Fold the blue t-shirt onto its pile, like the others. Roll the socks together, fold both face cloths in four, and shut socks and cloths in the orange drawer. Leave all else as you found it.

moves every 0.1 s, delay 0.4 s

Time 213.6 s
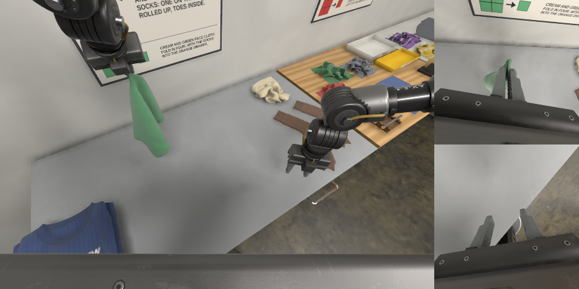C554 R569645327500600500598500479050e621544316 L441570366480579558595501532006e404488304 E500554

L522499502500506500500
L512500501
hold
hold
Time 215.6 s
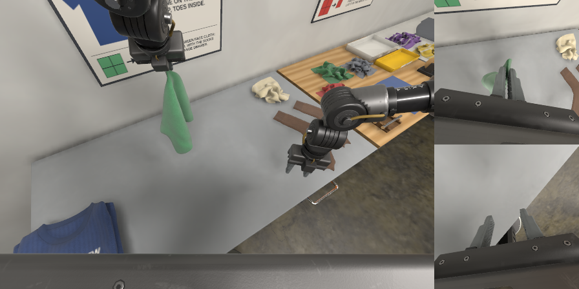C554 R569645327500600500598500479050e621544316 L465570369492579561599500514006e419488309 E500554

R500486500e499485500 L499486500e500484498
R500479499e500479500 L500478500e499479499
R500474499e501476499 L500473499e498477498
R500475500e501477499 L500475499e498478498
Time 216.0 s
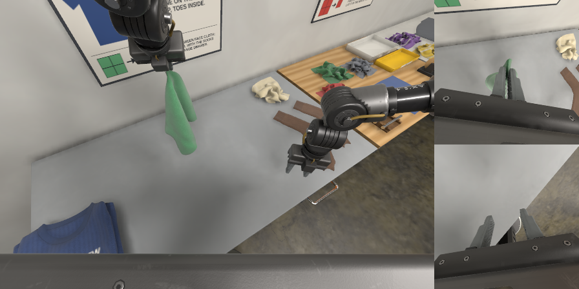C554 R569645327500600499598500479050e621544316 L465569369492579561599500514006e419488309 E500554

R500479500e500480500 L500480500e499480499
R500483500e499482500 L500483500e500481500
R500482500e499482500 L500482500e499481500
R500482500e500482500 L500482500e499481501
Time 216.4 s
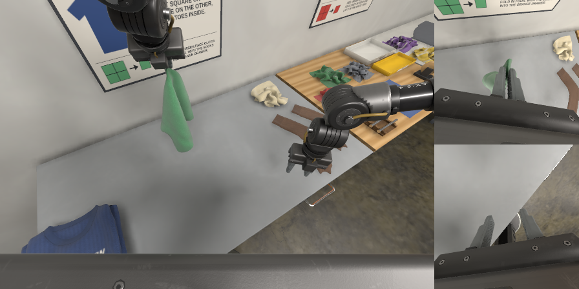C554 R570643327500600500598500479050e621544316 L464568369492579561599500514006e419488308 E500554

R500488500e499486501 L500488500e500484503
hold
L500500500
hold
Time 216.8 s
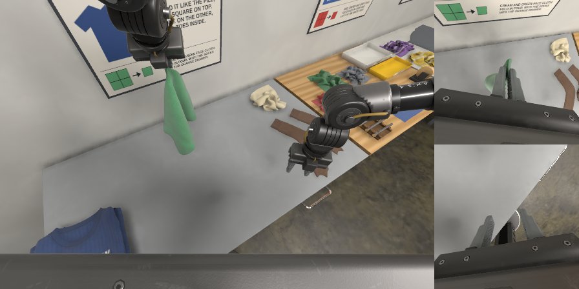C554 R569643327500600499598500479050e621544316 L464568369492579561599500514006e419488308 E500554

hold
hold
hold
B500500495
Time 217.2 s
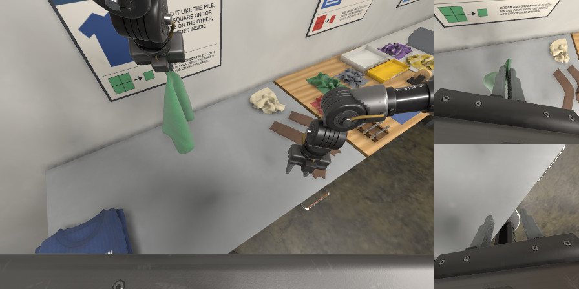C554 R570645327500600499598500479050e621544317 L465570369492579561599500514006e419488309 E500554

B501500485
B502500473
R502500500 B502500463
L503499500 B502500453
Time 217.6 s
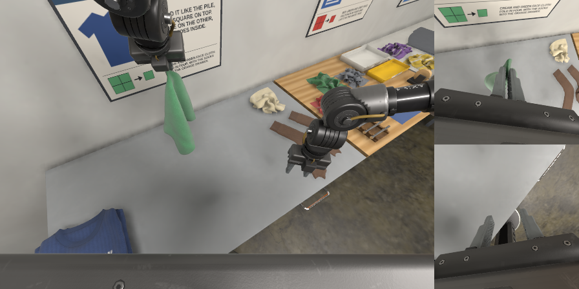C554 R570645327500600500598500479050e621544317 L465570369492579561599500514006e419488309 E500554

R502500499 L503499499500501500500 B503500445
L502499499 B504500438
B504500432
R500500499 B504500427
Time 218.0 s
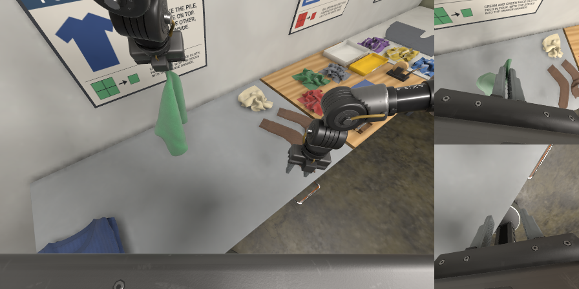C554 R570645327500600499598500479050e619544318 L465570369492579561599500514006e418488307 E500554

L501500500 B504500423
L502499499 B505500422
B505500421
B504500423
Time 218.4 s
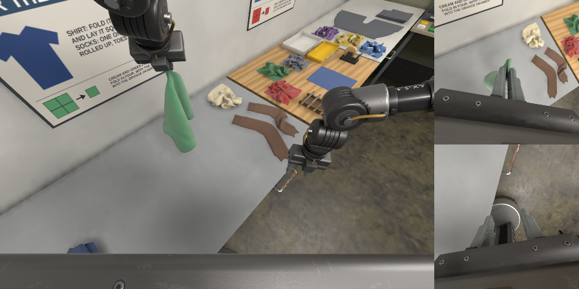C554 R570645327500600499598500479050e618544320 L465570369492579561599500513006e417488306 E500554

B504500426
B504500430
B504500437
B503500444
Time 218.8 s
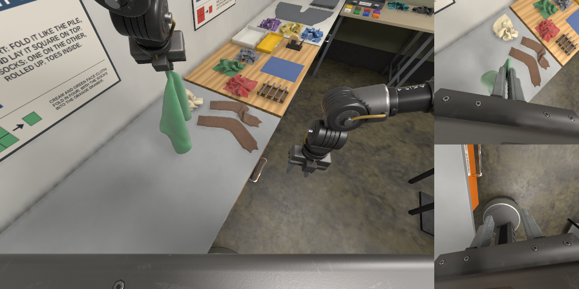C554 R570645327500600499598500479050e618544319 L465570369492579561599500513006e416488306 E500554

B503500453
R499499500 L498500499 B502500462
B501500472
R498499500 B501500482
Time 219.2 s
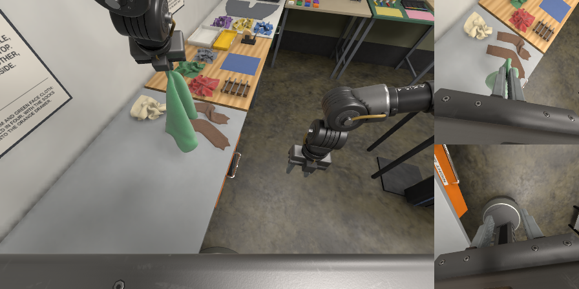C554 R570645327500600500598500479050e619544319 L465570369492579561599500513006e417488307 E500554

L497499499
R498500501 B500500498
B500500499
B500500497
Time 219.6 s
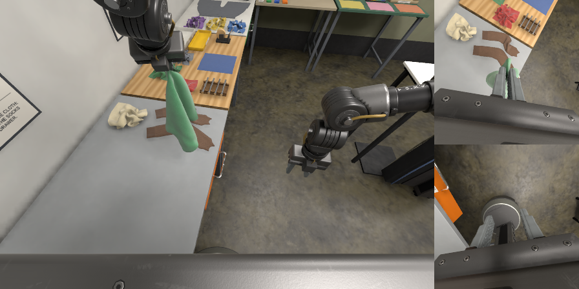C554 R570645327499600499598500479050e621544316 L465570369492579561599500513006e419488309 E500554

B500500495
R501500499 B501500493
B501500492
B500500491
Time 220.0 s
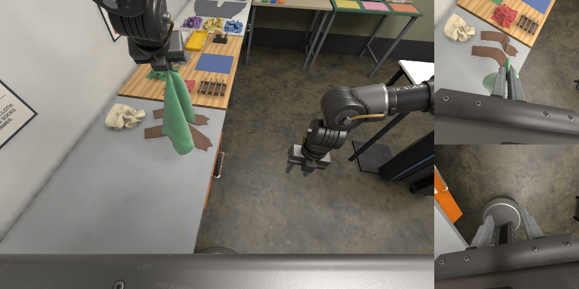C554 R570645327500600500598500479050e621544317 L464570369492579561599500513006e419488309 E500554

B500500489
B501500488
B501500487
B501500486
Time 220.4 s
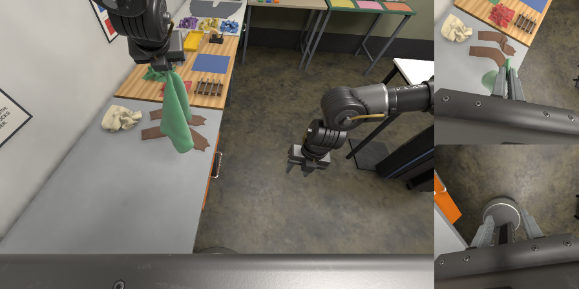C554 R569645327500600500598500479050e620544317 L464569369492579561599500513006e418488309 E500554

B501500485
L500500500 B501500484
B501500484
B501500483
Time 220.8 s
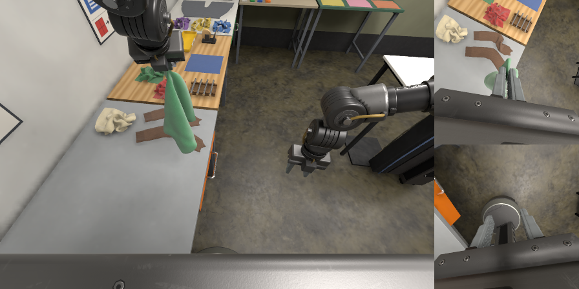C554 R569645327500600500598500479050e620544317 L464569369492579561599500513006e418488309 E500554

B501500483
B501500483
B501500483
B501500482
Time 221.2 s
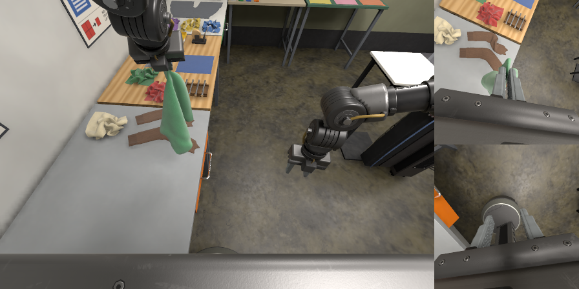C554 R569645327500600500598500479050e620544317 L464570369492579561599500513006e418488308 E500554

B501500482
B501500483
L500500499500500500490 B501500484
B501500484
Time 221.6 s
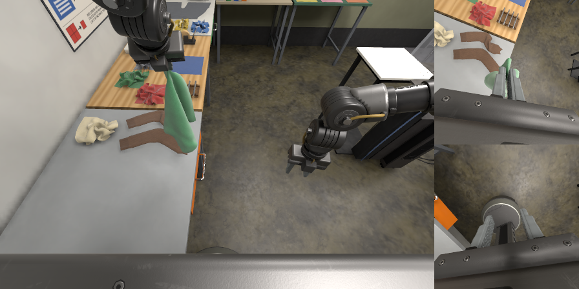C554 R569645327500600500598500479050e620544317 L464570369492579561599500513006e418488308 E500554

B501500485
B501500485
L500499500 B501500486
B501500487
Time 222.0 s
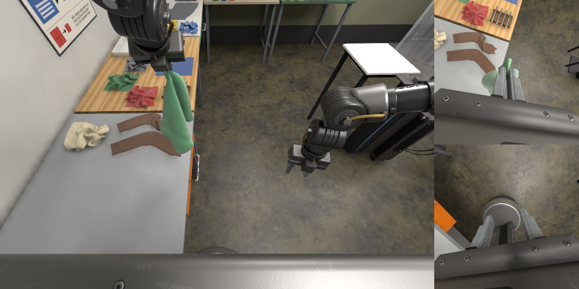C554 R569645327500600500598500479050e621544317 L464570369492579561599500513005e419488309 E500554

B500500489
B500500490
B501500491
B501500492
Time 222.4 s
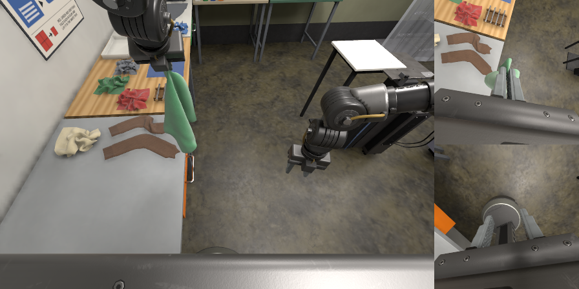C554 R569645327500600500598500479050e620544317 L464570369492579561599500513005e418488309 E500554

B500500493
B500500495
B500500497
hold
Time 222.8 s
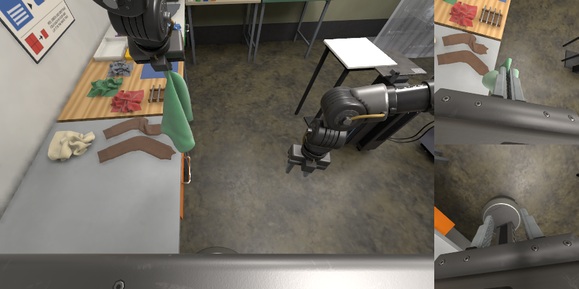C554 R569645327500600500598500479050e621544317 L464569369492579561599500513005e419488309 E500554

hold
hold
hold
hold
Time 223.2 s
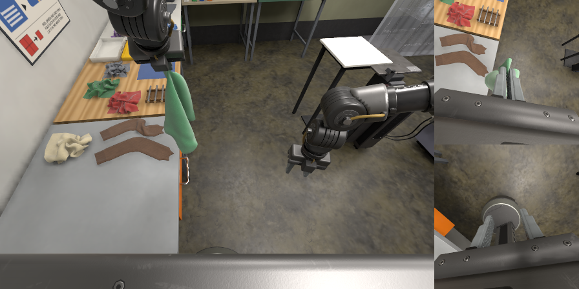C554 R569645327500600500598500479050e620544317 L464569369492579561599500513005e418488309 E500554

hold
hold
hold
hold
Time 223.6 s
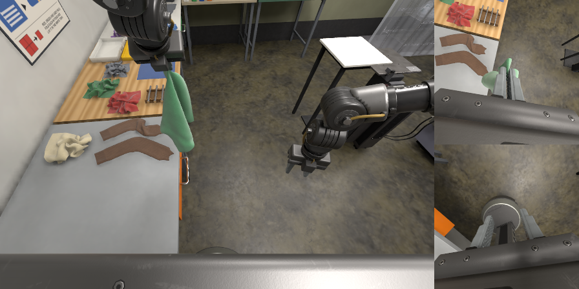C554 R569645327500600500598500479050e621544316 L464569369492579561599500513005e419488309 E500554

hold
hold
hold
hold
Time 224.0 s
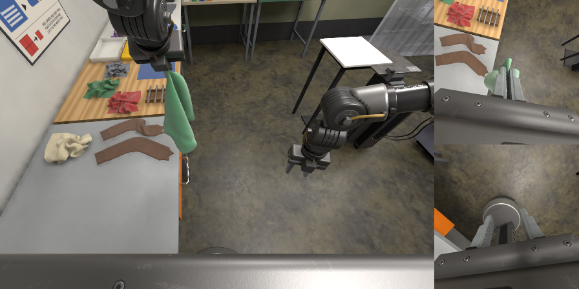C554 R569645327500600500598500479050e621544317 L464569369492579561599500513005e419488309 E500554

hold
hold
hold
hold
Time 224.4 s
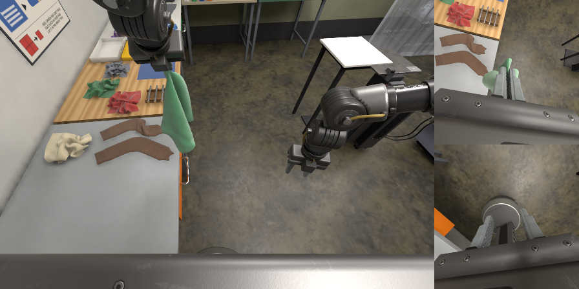C554 R569645327500600500598500479050e621544317 L464569369492579561599500513005e419488309 E500554

hold
hold
hold
hold
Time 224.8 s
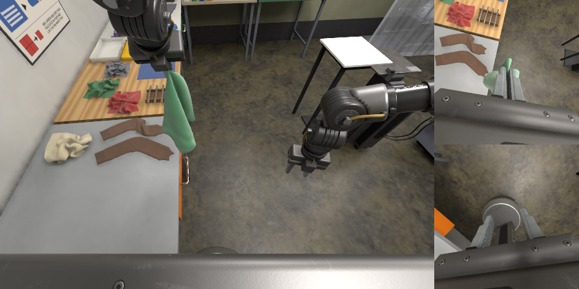C554 R569645327500600500598500479050e621544317 L464569369492579561599500513005e419488309 E500554

hold
hold
hold
hold
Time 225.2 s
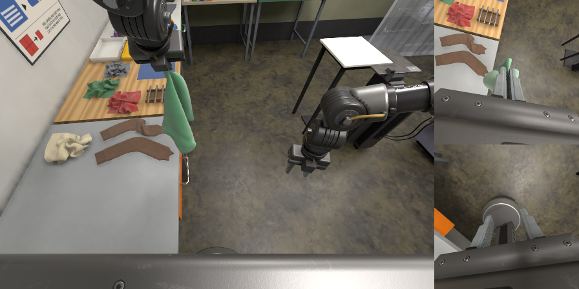C554 R569645327500600500598500479050e621544317 L464569369492579561599500513005e419488309 E500554

hold
hold
hold
hold
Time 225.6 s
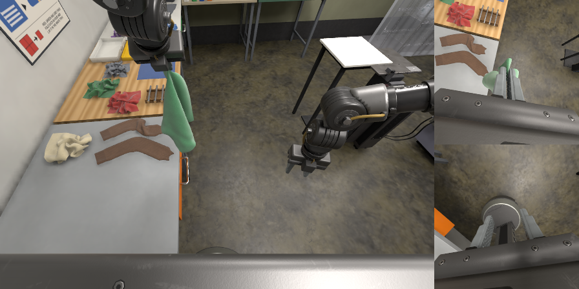C554 R569645327500600500598500479050e621544317 L464569369492579561599500513005e419488309 E500554

hold
hold
hold
hold
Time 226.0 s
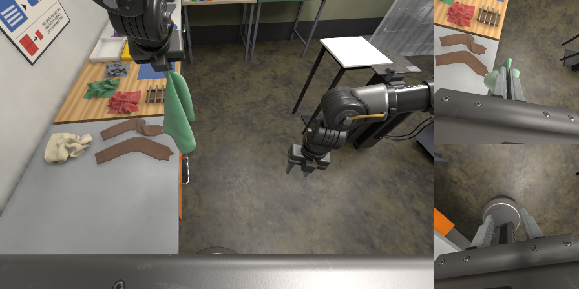C554 R569645327500600500598500479050e621544317 L464569369492579561599500513005e419488309 E500554

hold
hold
hold
hold
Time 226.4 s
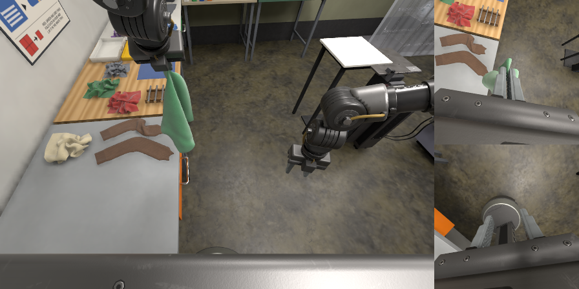C554 R569645327500600500598500479050e621544317 L464569369492579561599500513005e419488309 E500554

hold
hold
hold
hold
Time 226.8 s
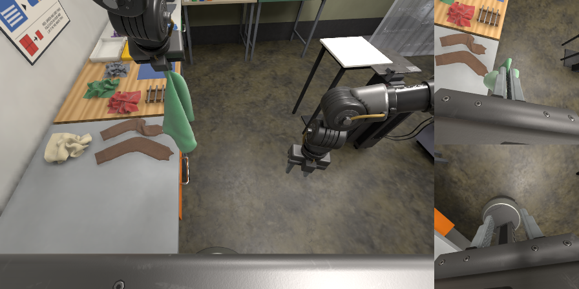C554 R569645327500600500598500479050e621544317 L464569369492579561599500513005e419488309 E500554

hold
hold
hold
hold
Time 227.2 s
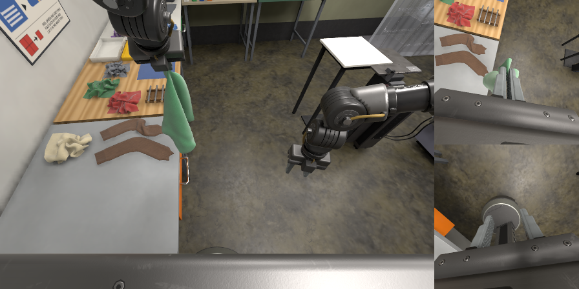C554 R569645327500600500598500479050e621544317 L464569369492579561599500513005e419488309 E500554

hold
hold
hold
hold
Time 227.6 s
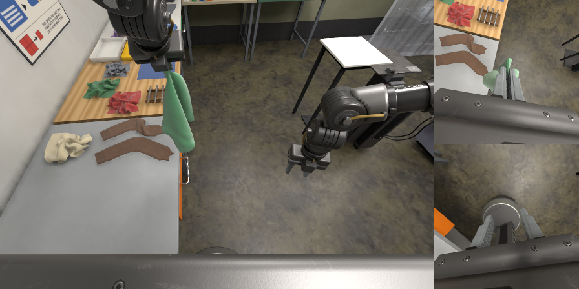C554 R569645327500600500598500479050e621544317 L464569369492579561599500513005e419488309 E500554

hold
hold
hold
hold
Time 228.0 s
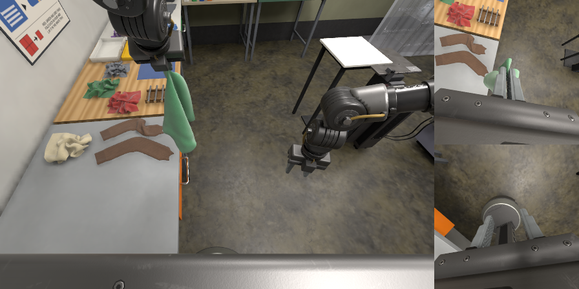C554 R569645327500600500598500479050e621544317 L464569369492579561599500513005e419488309 E500554

hold
hold
hold
hold
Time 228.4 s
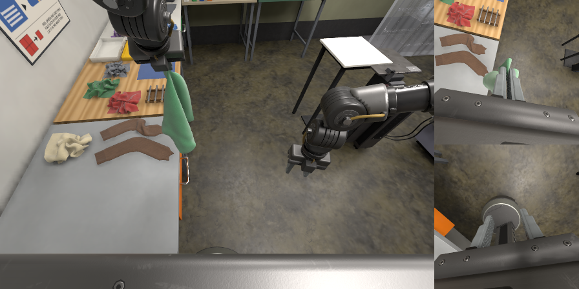C554 R569645327500600500598500479050e621544317 L464569369492579561599500513005e419488309 E500554

hold
hold
hold
hold
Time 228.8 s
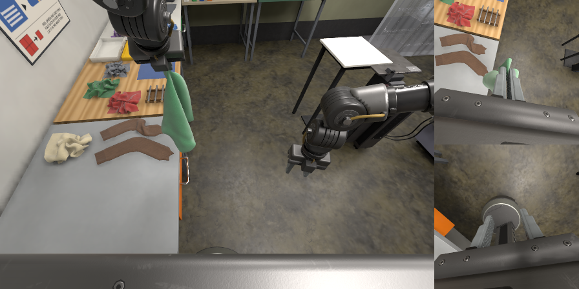C554 R569645327500600500598500479050e621544317 L464569369492579561599500513005e419488309 E500554

hold
B501500500
B505500500
B512500500
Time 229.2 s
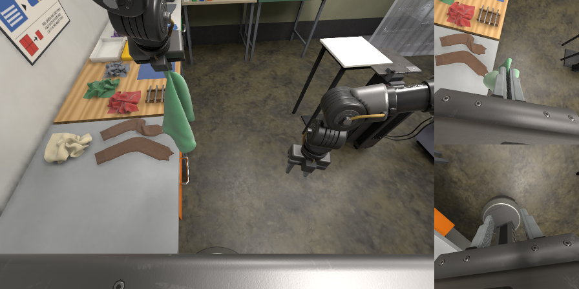C554 R569645327500600500598500479050e621544317 L464569369492579561599500513005e419488309 E500554

B519500500
B525500500
B532500500
B539500500
